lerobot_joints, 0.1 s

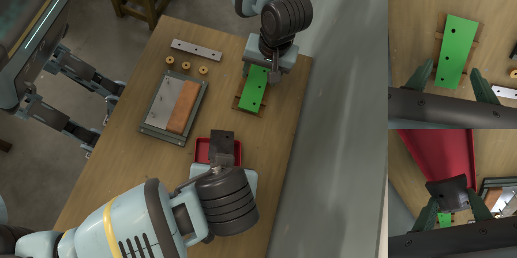R joints 132 33 -95 73 -64 81 -64, 611 -160 117, -8 37 -93, -98 -22 0, 52. L joints 122 18 -83 65 86 -95 -43, 636 121 69, 0 0 -100, -100 0 0, 66. Torso joints 312. Base. Camera 597 -279 663, -12 32 -94, 94 33 0
{"right_j1.pos": 131.7, "right_j2.pos": 33.2, "right_j3.pos": -95.0, "right_j4.pos": 73.1, "right_j5.pos": -63.6, "right_j6.pos": 81.5, "right_j7.pos": -63.9, "right_grip.pos": 47, "left_j1.pos": 121.5, "left_j2.pos": 17.6, "left_j3.pos": -82.8, "left_j4.pos": 64.9, "left_j5.pos": 85.7, "left_j6.pos": -95.4, "left_j7.pos": -42.8, "left_grip.pos": 60, "t1.pos": 311.5, "forward.pos": 0.0, "left.pos": 0.0, "turn_left.pos": 0.0}

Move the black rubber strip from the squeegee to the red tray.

{"right_j1.pos": 130.9, "right_j2.pos": 34.4, "right_j3.pos": -94.9, "right_j4.pos": 71.6, "right_j5.pos": -63.8, "right_j6.pos": 82.3, "right_j7.pos": -67.1, "right_grip.pos": 47, "left_j1.pos": 121.0, "left_j2.pos": 17.6, "left_j3.pos": -82.9, "left_j4.pos": 64.9, "left_j5.pos": 85.3, "left_j6.pos": -94.9, "left_j7.pos": -42.8, "left_grip.pos": 60, "t1.pos": 311.5, "forward.pos": -0.1, "left.pos": 0.1, "turn_left.pos": 0.0}
